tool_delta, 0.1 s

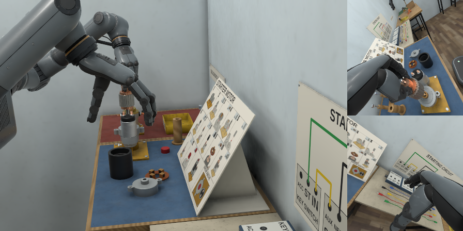R -118 275 870, 0 100 0, 100 0 -6, 96, tips 17 -13 122, 29 106 123, 6 107 125, -18 107 121. L -183 374 1521, -1 100 -2, -43 1 90, 18, tips 17 -29 123, 25 -64 125, 6 -63 125, -14 -43 56. Base. Camera 1461, -1 31 95, 100 5 0

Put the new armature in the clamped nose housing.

R499499500500500500500 L502500511500500500485t507459479i498524491m500521490r500500500 B500500500
